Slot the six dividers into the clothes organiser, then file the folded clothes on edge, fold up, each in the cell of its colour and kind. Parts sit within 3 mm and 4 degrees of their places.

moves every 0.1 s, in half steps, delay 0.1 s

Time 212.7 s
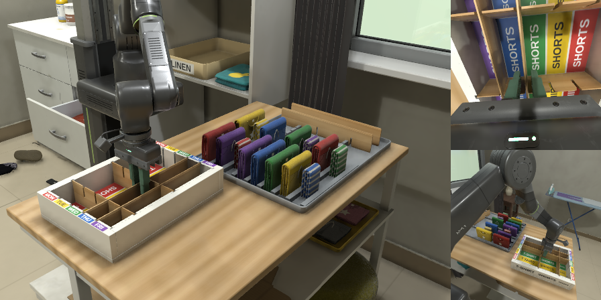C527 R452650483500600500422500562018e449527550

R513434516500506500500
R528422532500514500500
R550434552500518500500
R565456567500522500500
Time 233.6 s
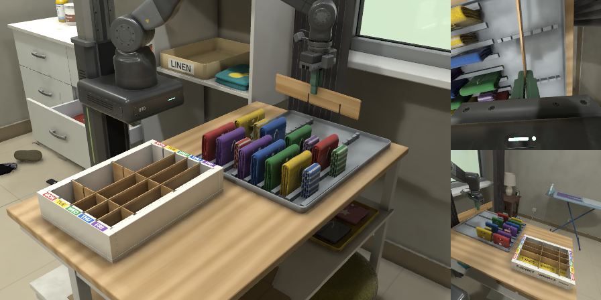C527 R567623581501600500577500564003e498513615

R407498443499526502500
R407498443499526502500
R406498445500526500500
R406498445500528500500
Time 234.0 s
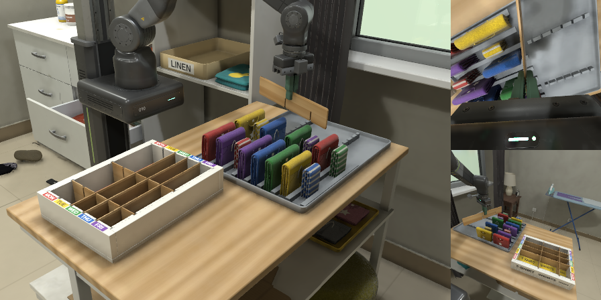C527 R547623568500600500588500548003e488506609

R404498444499530502500
R407498443499530502500
R406498445500530500500
R406498445500530500500
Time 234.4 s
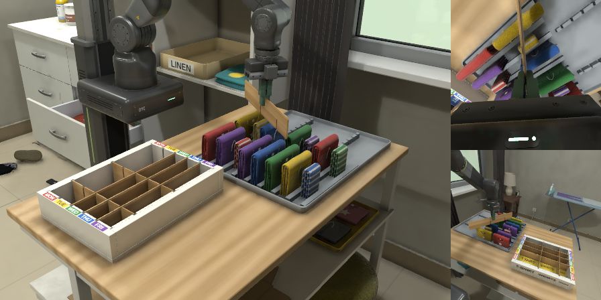C527 R527623555500600500596500527003e478502603

R406498445500532500500
R409498444499532502500
R406500445499530502500
R406498445500530500500
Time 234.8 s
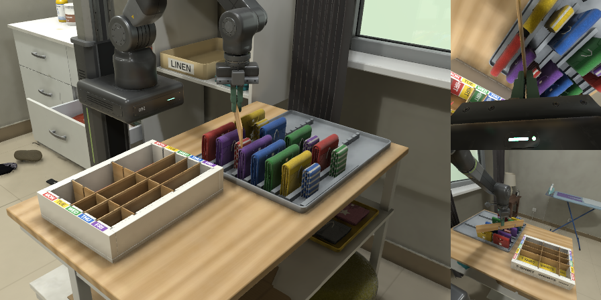C527 R507623543500600500600500504003e469499596

R406498445500530500500
R408498445499530502500
R408498445499528502500
R408498445497528501500
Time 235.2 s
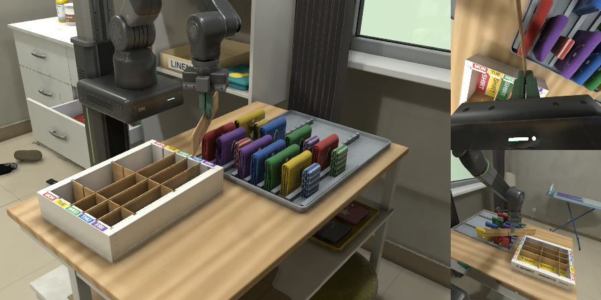C527 R487623530500600501598500481003e460498589

R408498445497528501500
R408498445500526500500
R408500445500524500500
R408502445499524502500
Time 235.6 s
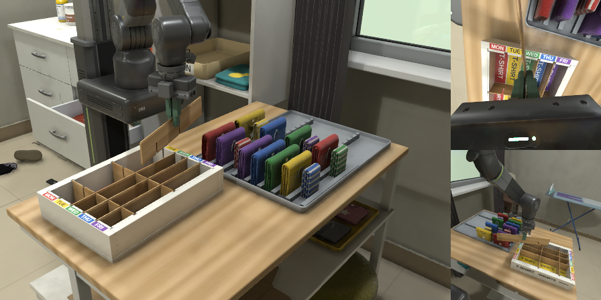C527 R467623517500600500592500461003e451499582

R408504445499522502500
R410508446500520500500
R413522450500518500500
R422532454497516501500
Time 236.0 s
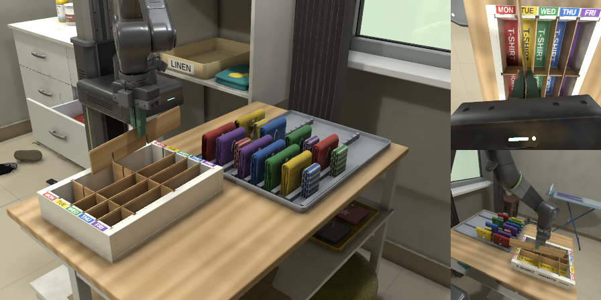C527 R447625505500600501584500446003e443503572

R447536471497512501500
R473534486499508502500
R491520496
hold
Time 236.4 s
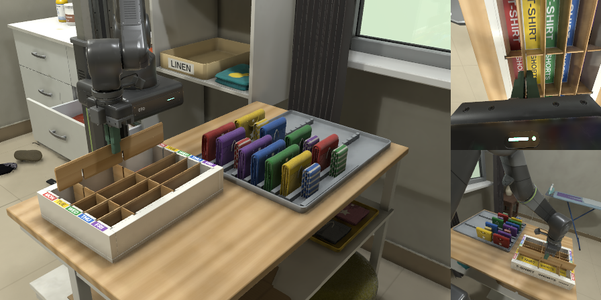C527 R434632497500600500579500438003e438509564

hold
hold
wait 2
R502498505
R504498506
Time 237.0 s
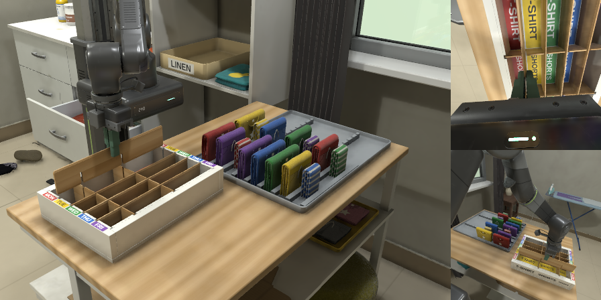C527 R434633497499600500578501438003e438510563

hold
hold
hold
R499504502
R501512503
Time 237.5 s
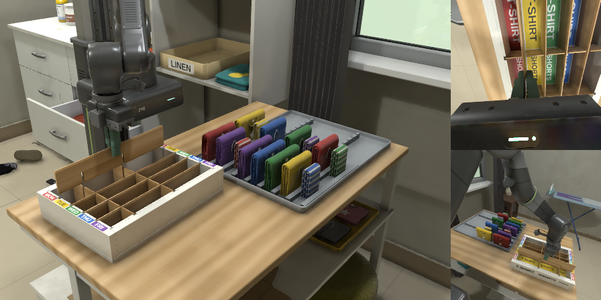C527 R435633497499600500578501438003e438510563

R501516503
R501514503
hold
hold
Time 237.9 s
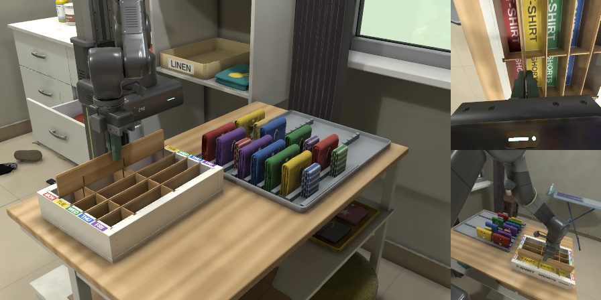C527 R435637497499600500578501438003e439511562

hold
R499516502
R499534502
R501546503
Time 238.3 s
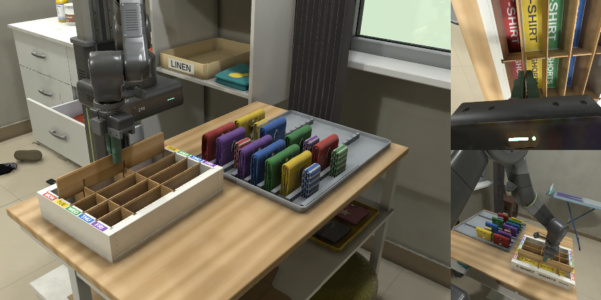C527 R435639497499600500579501438003e439512561

R501548503
R499542502
R499530502498500499515
R500514504
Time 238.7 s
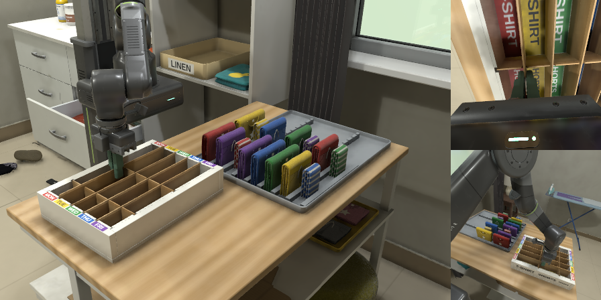C527 R435649497499600500578501438003e440518555

R500502504
hold
hold
hold
R499478502
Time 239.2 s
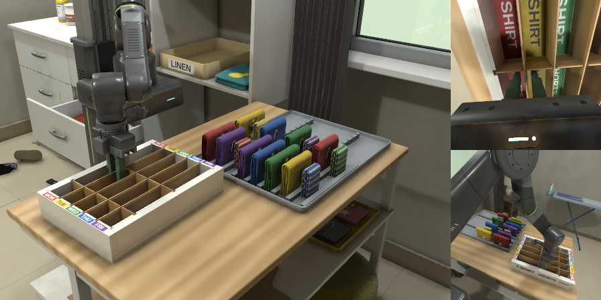C527 R435651497500600500578500438018e440519554

R501454503500500500516
R512428512
R528416525
R551424544500502500500
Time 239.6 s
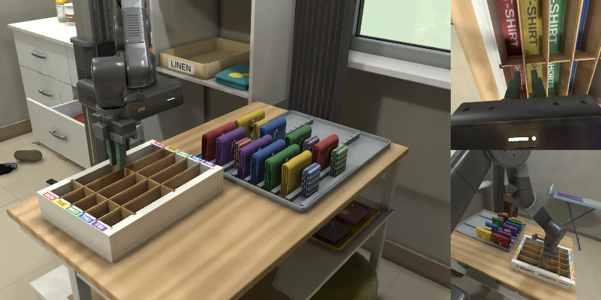C527 R437639499500600500578500438018e440513560

R570444556
R581466565
R586480569500502500500
R586490569
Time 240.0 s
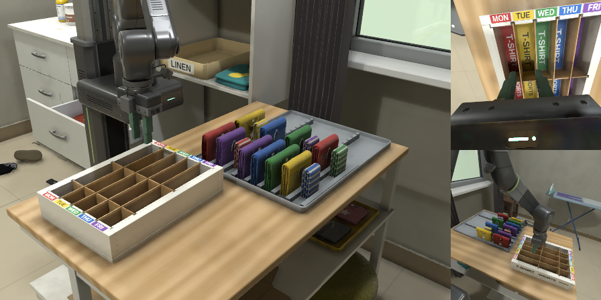C527 R450629509500600499578500437034e445503573

R586494569501502498500
R587498572
R587498572501502498500
R586498569
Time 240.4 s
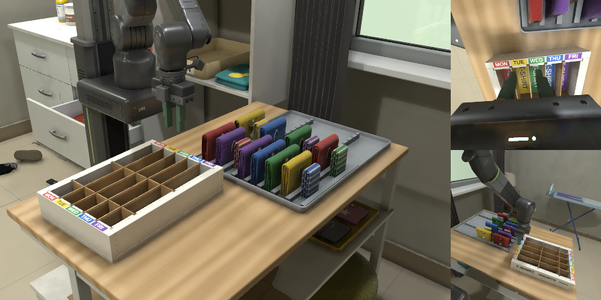C527 R471628526500600500577500436034e453499583

R586498569500502500500
R586502569
R581502565501502498500
R560504552
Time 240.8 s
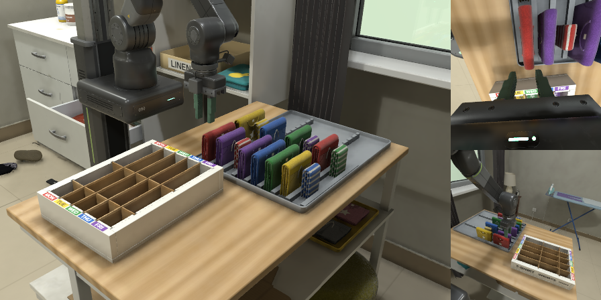C527 R490628541499600499576500435034e462498592

R540504534
R519504517
R506500507
hold
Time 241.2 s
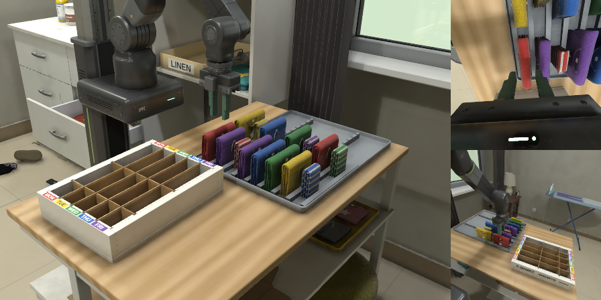C527 R498629547500600500576500434034e467498597

hold
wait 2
R498500499
hold
hold
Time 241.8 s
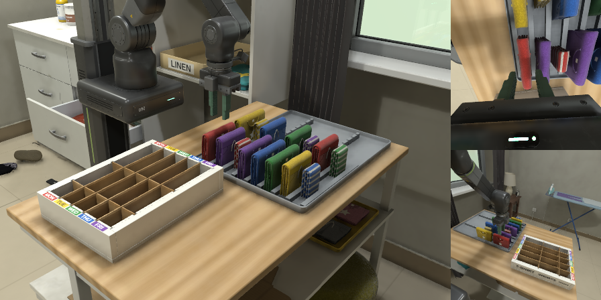C527 R498629547500600500576500434034e467498596

R497498501
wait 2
R497516503
R496536505
R497552503
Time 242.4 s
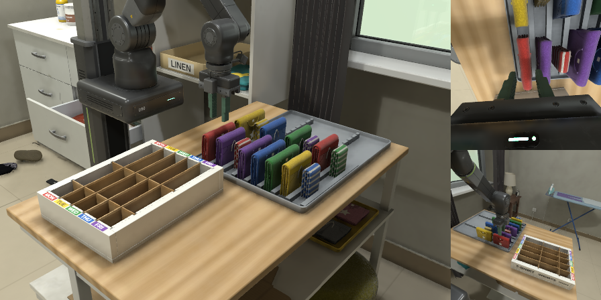C527 R497632548500600500576500434034e467499596

R499560502
R499550502
R499532502
R497514501500500500500
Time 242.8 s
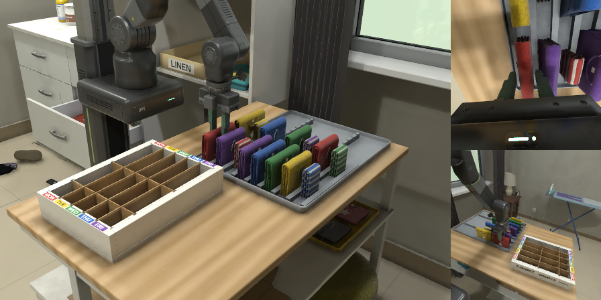C527 R497642548500600500576500434034e474505590

hold
R499498502
R499498502500500500478
hold
hold
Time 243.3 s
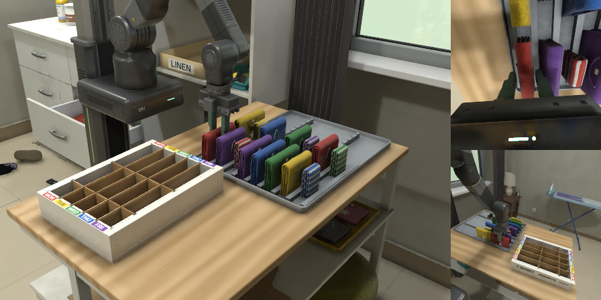C527 R497644548500600500576500434034e475506589

hold
hold
hold
hold
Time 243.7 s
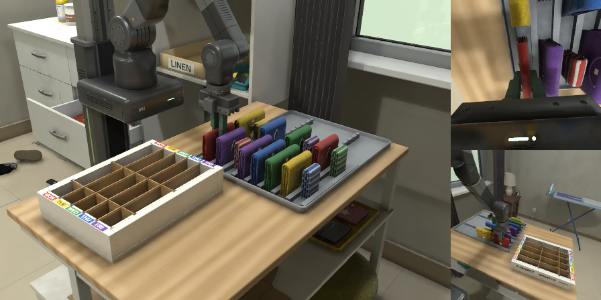C527 R497644548500600500576500434016e475506589

hold
R499482502500500500495
R499460502
R499432502
R498412499
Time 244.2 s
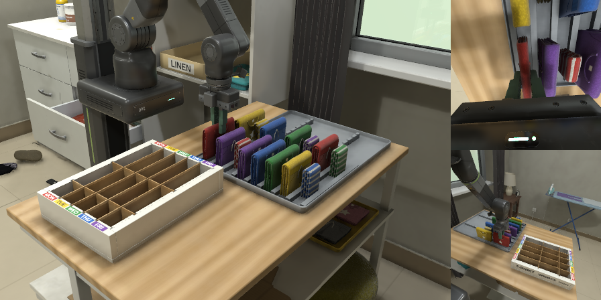C527 R497639548500600500576500434016e472504591

R493402497
R482404492
R455426478
R429450463500498500500
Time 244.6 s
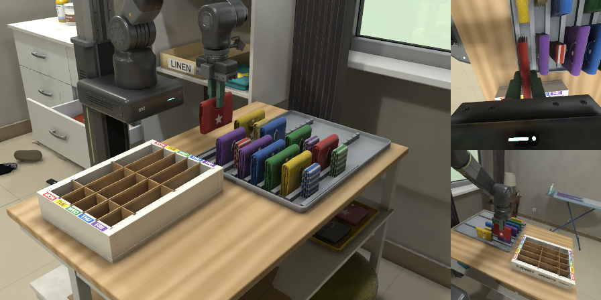C527 R494618546500600500576500435016e461494600

R416472453
R410484451499498502500
R409492452499496502500
R409496452
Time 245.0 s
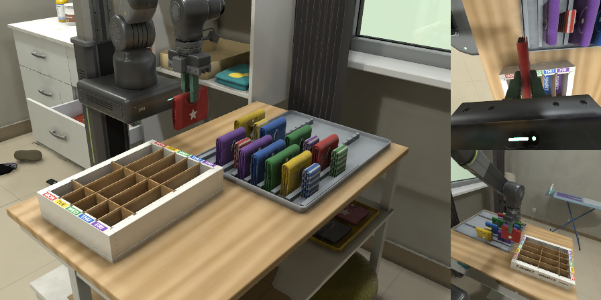C527 R476613536500600500577500436016e451491599

R409500452
R409502452499498502500
R410504455
R418508458500498500500
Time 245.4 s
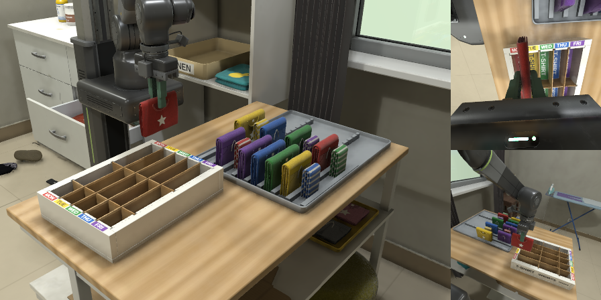C527 R456613525500600500578500437016e444492593

R437512469
R460514481
R483508493
hold
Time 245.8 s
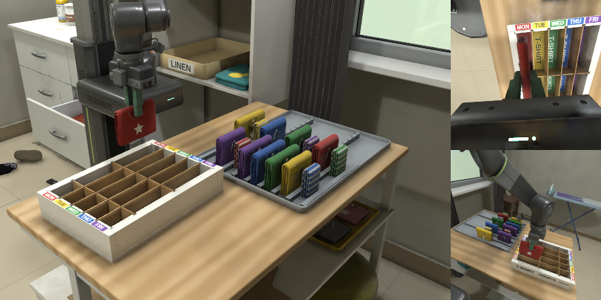C527 R444616518500600501578500438016e439494586

R501498503
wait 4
R500498504
hold
R501498503
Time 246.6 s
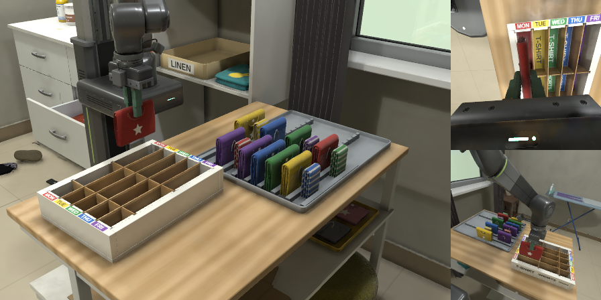C527 R444616518500600501578500438016e439494586

hold
hold
R501518503
R501540503
R501564503
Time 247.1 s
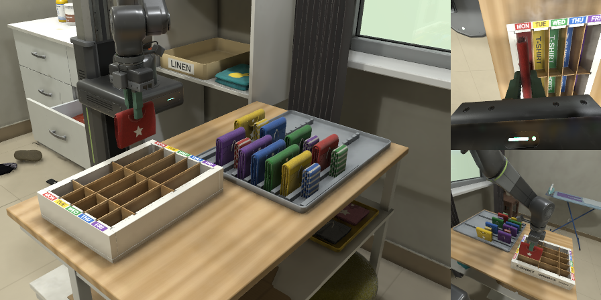C527 R445619518500600501578500438016e440495585

R499578502
R499584502
R499576502
R501556503
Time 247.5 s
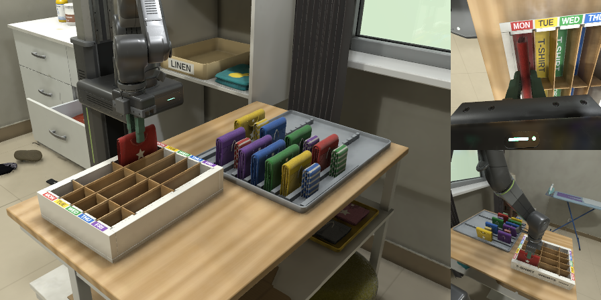C527 R445636518500600501578500438016e443502575

R500534504498498499518
R498514504
hold
R499500502
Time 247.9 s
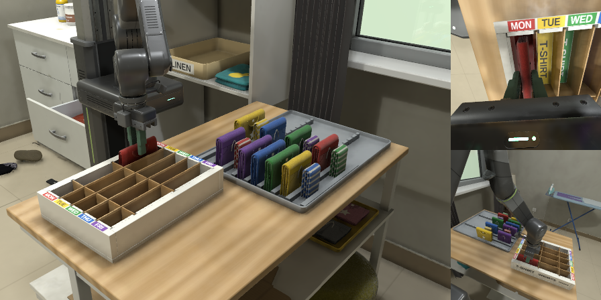C527 R445643518500600500579500438030e445506569

hold
hold
R501480503
R503462503
R519444511
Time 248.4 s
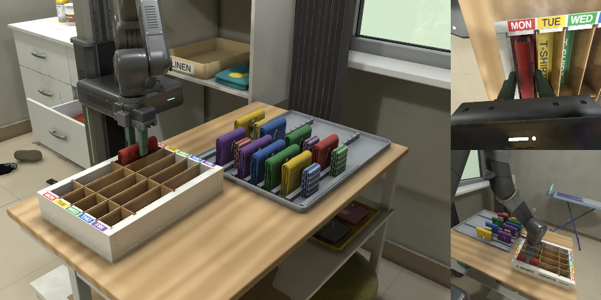C527 R445641518500600500579500438034e445506570

R542438518500502500500
R570452525
R587472531500502500500
R594484534500502500500
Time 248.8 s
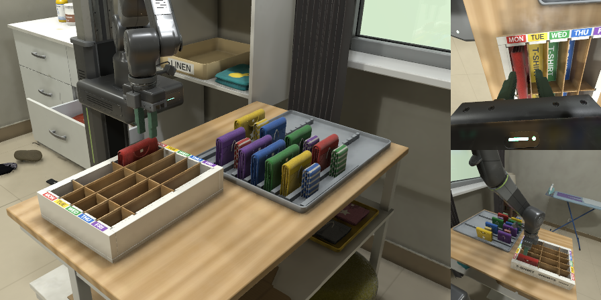C527 R453630522500600500578500438034e447499580

R595490537500502500500
R595496537500502500500
R596498535500502500500
R596498535501502498500
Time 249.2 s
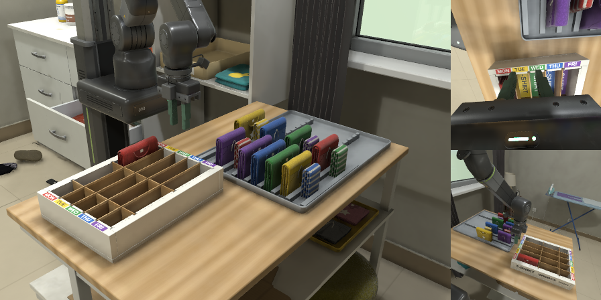C527 R474628529499600500577500436034e456499586

R594500534501502498500
R592502533
R586502533500502500500
R567502527
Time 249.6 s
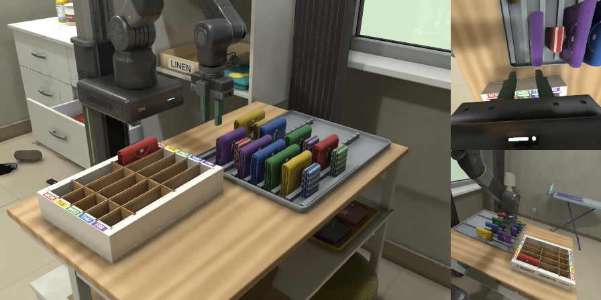C527 R495628536499600500576500435034e466500590

R543504516
R520504509
hold
hold
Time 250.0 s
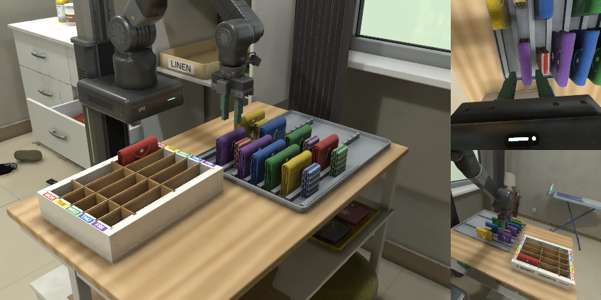C527 R506629540499600500576501435034e472502593

hold
hold
hold
R496498498
hold
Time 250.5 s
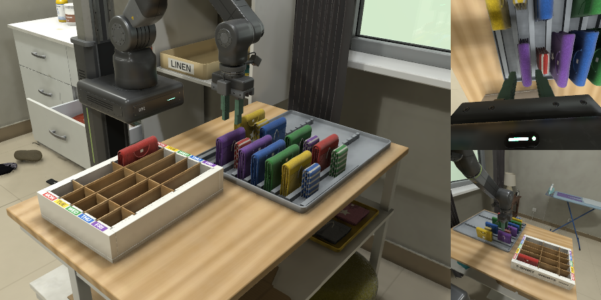C527 R506629540499600500576500435034e471502593

hold
hold
R498516504
R498534504
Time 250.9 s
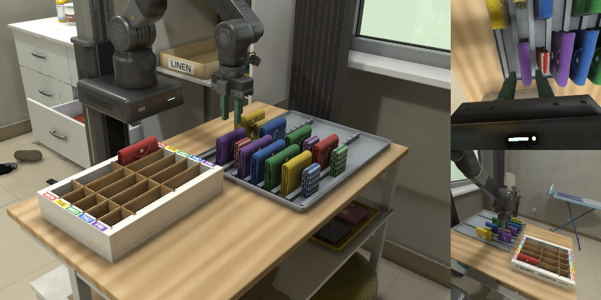C527 R506630540500600500576500435034e471502592

R498552504
R498560504
R499550502
R499532502
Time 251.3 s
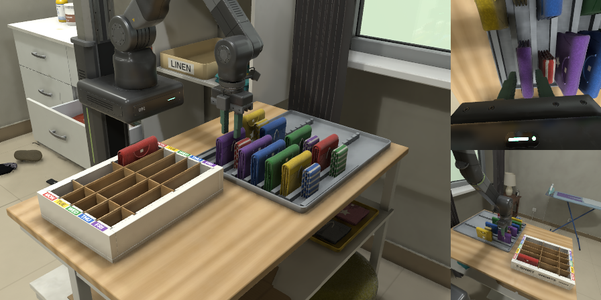C527 R506641541499600500576501435034e476507588

R497514501
hold
hold
R499498502500500500478
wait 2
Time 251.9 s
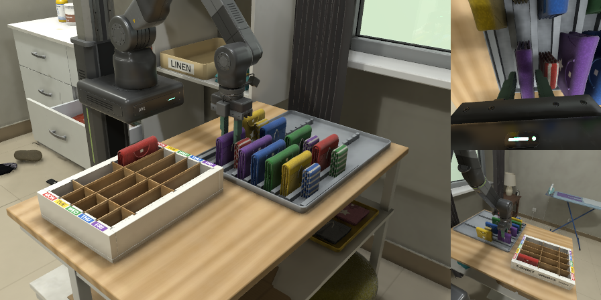C527 R506644541499600500576501435034e478510586

hold
hold
hold
hold
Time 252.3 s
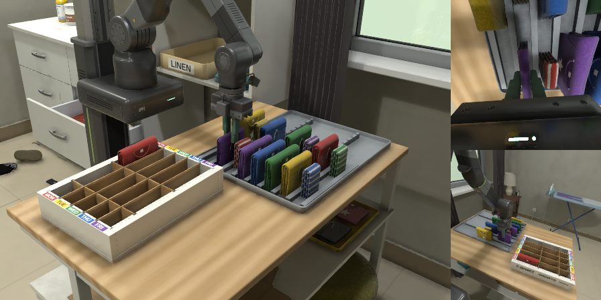C527 R506644541499600500576501435016e478510586

hold
R500480500500500500495
R500458500
R497428501
R497408501
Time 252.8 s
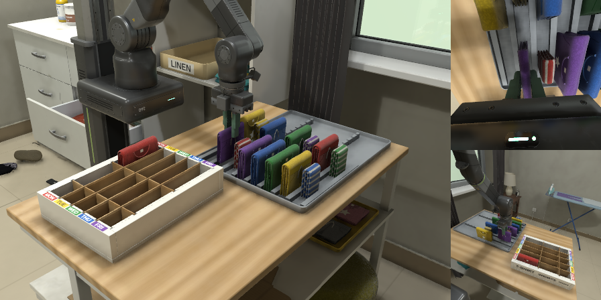C527 R506638540499600500576501435015e476507588

R492398492
R483404478500500500500
R467428451
R453456428
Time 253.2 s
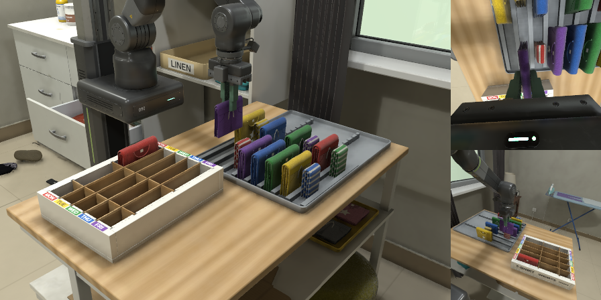C527 R503617537500600500576500435015e466498595

R446476414500498500500
R442486412
R440494411
R442496412498498499500
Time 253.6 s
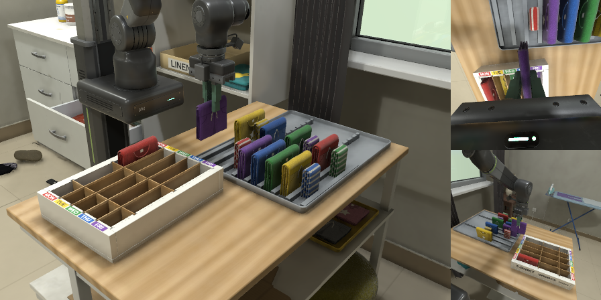C527 R492612518500600500576500435015e461499588

R442498412
R442498412499498502500
R442500412499498502500
R442500412
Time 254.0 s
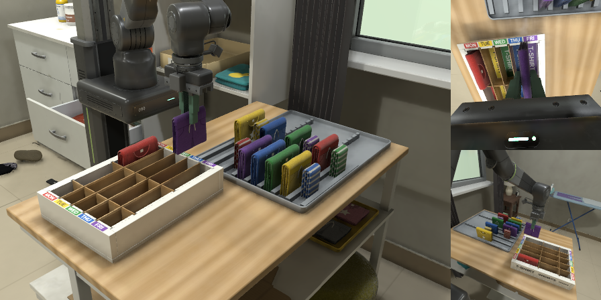C527 R479612498500600500577500437015e457505576

R442500412498498499500
R443500415
R443504415
R447506421
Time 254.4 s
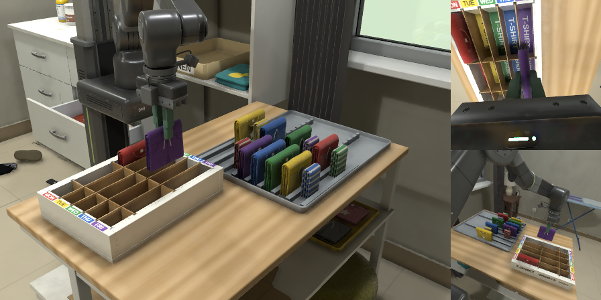C527 R467613478500600500578500437015e452514563

R461512440500498500500
R475512463
R487508484
hold
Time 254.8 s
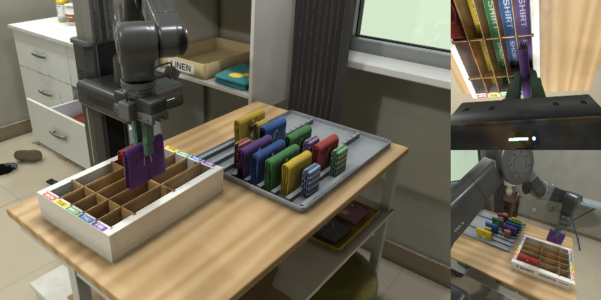C527 R459616466500600501579500438015e449524552

hold
hold
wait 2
R502496505
hold
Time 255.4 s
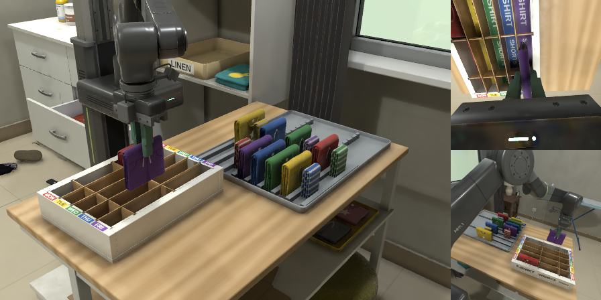C527 R459616466500600500579500438015e449525552

hold
R501498503
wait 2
R500516504
R500538504
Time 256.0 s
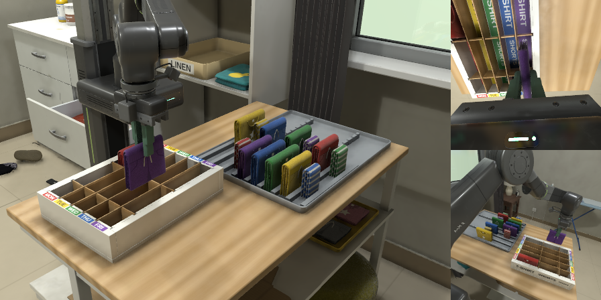C527 R459616466500600500579500438015e449524552

R501564503
R499578502
R499582502
R499576502
